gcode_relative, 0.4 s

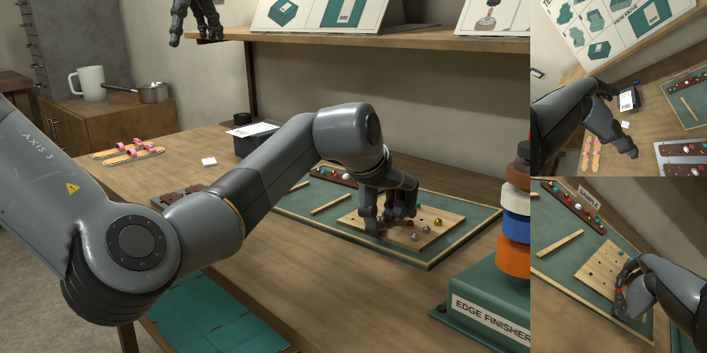R 572 -497 16, 0 0 -100, 98 -22 0, 0, tips 17 33 107, 25 56 109, 6 44 70, -13 41 62. L 619 -94 323, 0 0 -100, -100 0 0, 96, tips 17 13 122, 29 -106 123, 6 -107 125, -18 -107 121. Camera -114 -773 392, 75 56 -35, 57 -82 -8

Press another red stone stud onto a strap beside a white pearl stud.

T1 G91 G1 X0.3 Y0.3 Z8.5 A0.0 B0.0 C0.0 S0.0
T1 M100 (thumb) 0.2 1.7 0.2
T1 M100 (middle) 0.0 0.1 -3.8
T1 M100 (ring) -0.1 1.1 -3.8
